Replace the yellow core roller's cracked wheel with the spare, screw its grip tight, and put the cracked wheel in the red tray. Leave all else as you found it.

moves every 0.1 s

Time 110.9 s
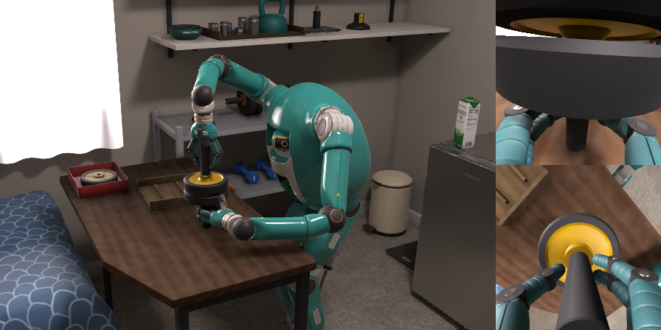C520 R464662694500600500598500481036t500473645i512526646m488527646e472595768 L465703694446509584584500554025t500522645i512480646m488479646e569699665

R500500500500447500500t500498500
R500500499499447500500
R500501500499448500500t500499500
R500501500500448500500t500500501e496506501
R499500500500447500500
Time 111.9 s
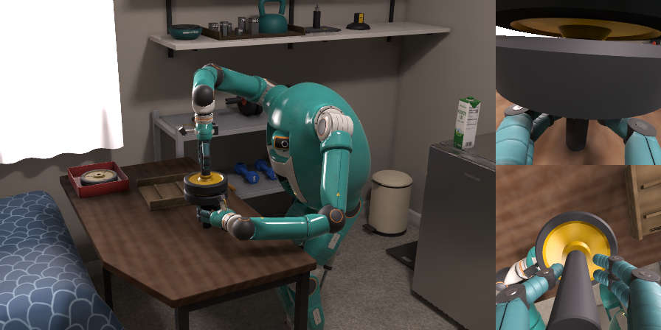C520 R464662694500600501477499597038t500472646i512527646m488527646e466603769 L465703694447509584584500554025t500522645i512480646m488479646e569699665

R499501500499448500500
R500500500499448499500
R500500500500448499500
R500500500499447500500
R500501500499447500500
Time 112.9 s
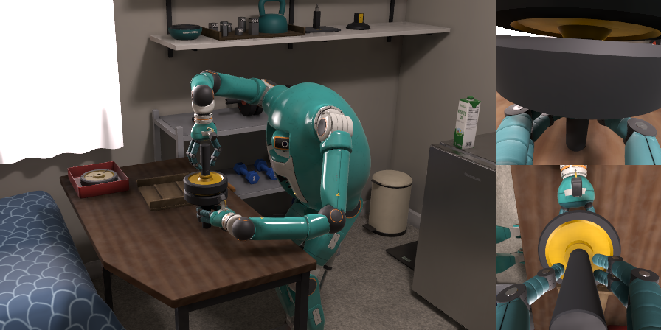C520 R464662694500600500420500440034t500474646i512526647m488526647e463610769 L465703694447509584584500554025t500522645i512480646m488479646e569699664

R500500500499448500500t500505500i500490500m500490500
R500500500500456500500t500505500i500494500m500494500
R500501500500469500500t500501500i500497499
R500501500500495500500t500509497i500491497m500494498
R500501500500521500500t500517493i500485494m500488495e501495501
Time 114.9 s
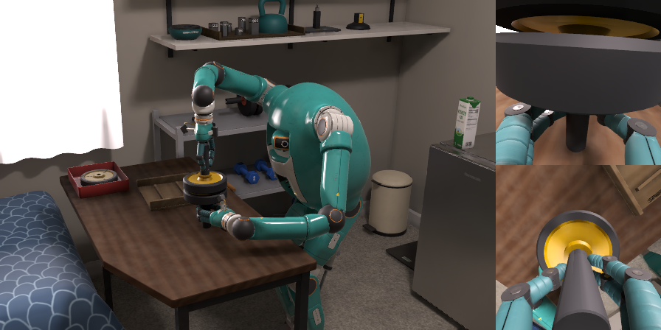C520 R464662694499600500535500594023t500479645i512520647m488517646e467602769 L465703694447509584584500554025t500522645i512480647m488479646e569699665

R500500500501555500500t500514495i500487496
R500500501501556500500t500513495i500488496m500492497
R500500500501556500500e508490500
R500500500501555500500t500515495i500486496m500490497
R500500500501556500500t500513495i500487496m500491497
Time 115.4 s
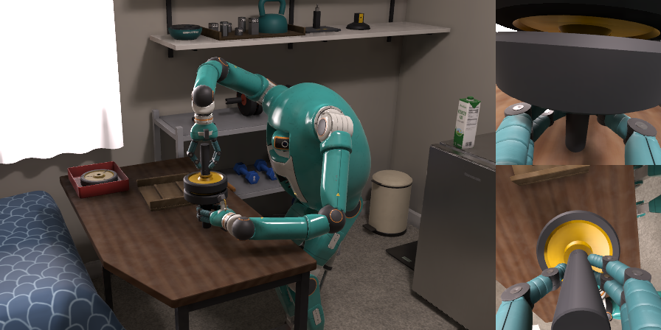C520 R464662694499600500596500527022t500479645i512520647m488517646e470597768 L465703694447509584584500553025t500522645i512480647m488479646e569699665

R500500500501556500500
R500500500501555500500t500514495
R500500500500555500500t500513496
R500500500500555500500t500510497i500490497m500494498
R500500500501549500500t500503499i500497499m500498499
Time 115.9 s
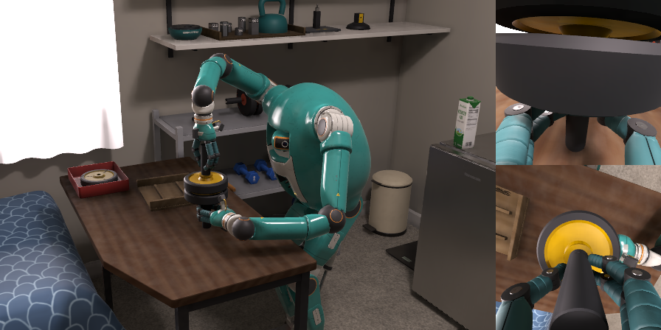C520 R464662694500600500565500424023t500479645i512520647m488517646e474594768 L465703694447509584585500553025t500522645i512480646m488479646e569699664

R500500500501542500500t500499500i500501500m500501500
R500500500501525500500t500498500i500502500m500502500
Rt500497500i500503500m500503500
R500501500500501500500t500496500i500504500m500504500
Rt500495500i500506500m500508500
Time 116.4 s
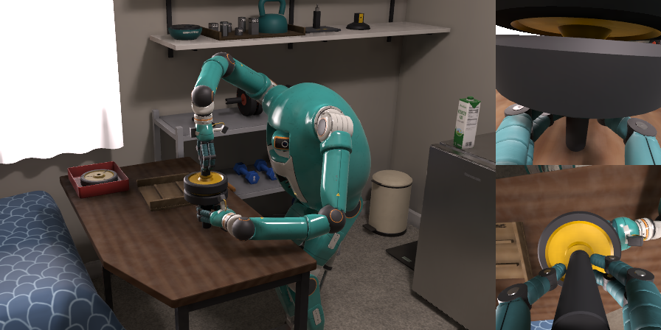C520 R464662694500600501539501408030t500475645i512523647m488521646e476593767 L465703694447509584584500554025t500522645i512480646m488479646e569699664

R500500500t500497500i500504499m500508500
Rm500507500
R500499499500495500500m500502500
R499499498500488500500m500499500
R499500498500477500500
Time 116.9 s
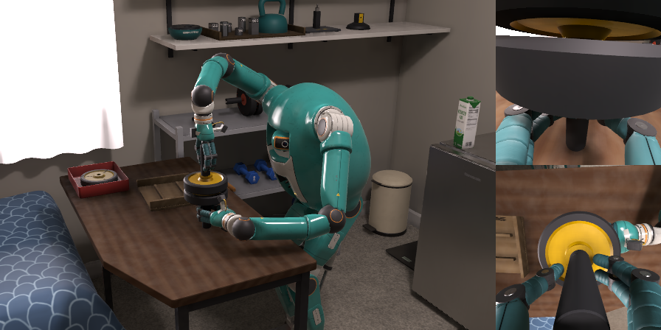C520 R464662694500600501550501414038t500472645i512527646m488528647e476593766 L465703694447509584584500554025t500522645i512480646m488479646e569699664

R499500499499467500500
R499500500499457500500
R500500500499450500500e494504502
R500500500500447500500
R500500500500446500500
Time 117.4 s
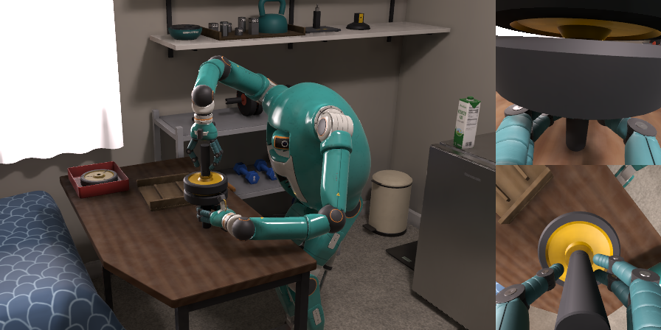C520 R464662694499600501599501483038t500472645i512527646m488527647e473596767 L465703694447509584584500554025t500522645i512480646m488479646e569699665

R500501500499447499500
R499500500499446499500
R500500500500446500500
R500500500500446500500
R500500500499446500500
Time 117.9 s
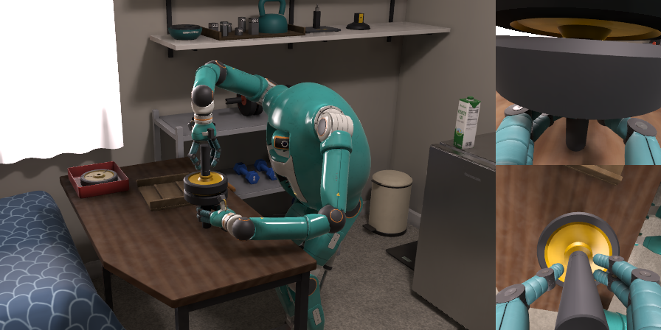C520 R464662694500600501574500568038t500472645i512527646m488527647e469600768 L465703694447509584584500554025t500522645i512480646m488479646e569699665

R499500500499446500500e496505500
R500500500499445500500
R501500499499446500500
R500500500499447500500
R499500500500446500500
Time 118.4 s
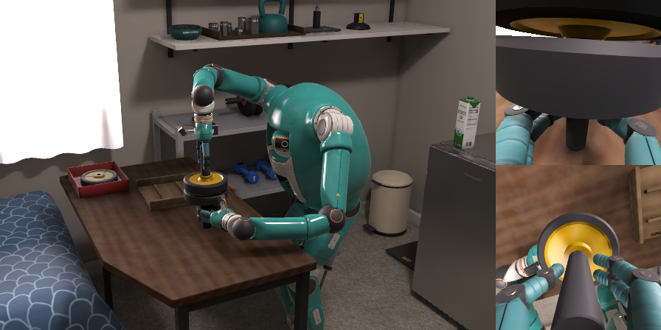C520 R464662694499600500482500598038t500472645i512527646m488527647e466604768 L465703694447509584584500554025t500522645i512480646m488479646e569699664

R499501500500445500500
R500501500500446499500e499504499
R500500500499447499500
R500500500499446500500
R500500500499445500500
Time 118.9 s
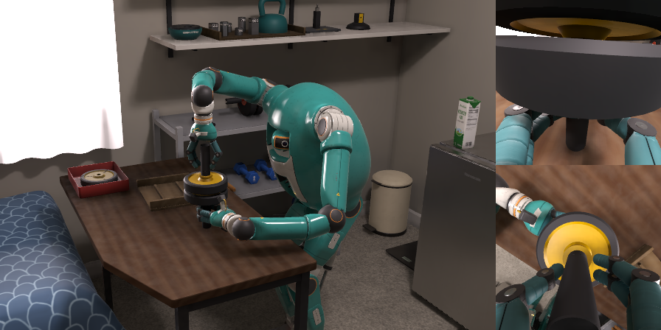C520 R464662694499600500404499526038t500472645i512527646m488527647e465607768 L465703694447509584584500554025t500522645i512480646m488479646e569699665

R500500500500445500500
R500500500500446500500
R500500500499446499500m500499500
R500500500499446499500t500509500i500491500m500491500
R500501500499446500500t500503500i500498500m500498500
